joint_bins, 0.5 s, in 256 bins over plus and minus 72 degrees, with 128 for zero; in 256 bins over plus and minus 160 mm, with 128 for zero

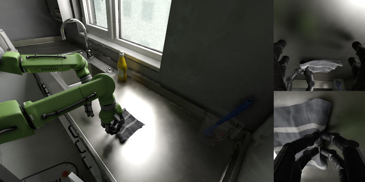R joints -18 -3 24 69 149 100 -28, 484 -67 25, 12 4 -99, -96 -27 -13, 0, tips 18 -6 147, 18 11 147, -18 9 148, -18 -8 148. L joints 1 -25 46 62 52 -83 -136, 462 93 30, 24 -44 -87, 88 48 0, 126, tips 18 72 147, 18 -72 146, -18 -72 146, -18 72 146. Torso joints 835. Camera 380 -439 513, 40 71 -59, 89 -46 5

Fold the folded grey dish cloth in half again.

131 131 135 131 127 138 120 0 128 128 128 128 128 128 128 128 128 128 128 128 128 128 128 128 128 128 128 255 128 128 128 128 128 128 128 128 128 128 128 128 128
